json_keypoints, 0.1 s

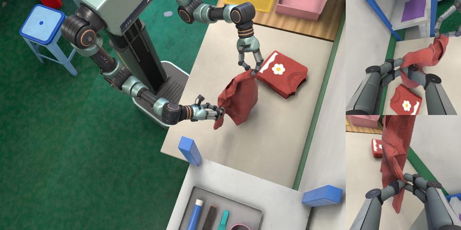R 571 -81 305, 50 67 -55, 85 -26 46, 0, tips 0 -4 142, 12 8 144, -12 8 145. L 603 99 428, 55 -45 -70, -83 -37 -41, 0, tips 0 5 142, 12 -8 145, -12 -6 144. Base. Camera 873 -413 1695, -31 13 -94, 76 63 -16
{"right": {"points": [510.7, -161.4, 370.2, 562.1, -78.2, 300.0, 579.1, -83.3, 309.2], "thumb": [0.0, -4.2, 141.9], "index": [11.5, 7.5, 144.4], "middle": [-11.5, 7.6, 144.5]}, "left": {"points": [536.6, 153.8, 512.2, 594.4, 95.7, 424.0, 611.0, 103.2, 432.3], "thumb": [0.0, 4.5, 142.1], "index": [11.5, -7.8, 145.1], "middle": [-11.5, -5.7, 144.4]}, "base": [0.0, 0.0, 0.000]}

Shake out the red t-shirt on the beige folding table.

{"right": {"points": [515.3, -167.0, 395.8, 569.3, -89.4, 321.2, 585.9, -93.8, 331.3], "thumb": [0.0, 11.9, 132.6], "index": [11.5, -6.0, 138.0], "middle": [-11.5, -7.3, 137.6]}, "left": {"points": [535.1, 155.3, 513.9, 594.8, 99.8, 425.3, 611.6, 106.1, 435.0], "thumb": [0.0, -11.3, 132.9], "index": [11.5, 7.8, 137.7], "middle": [-11.5, 7.4, 138.2]}}
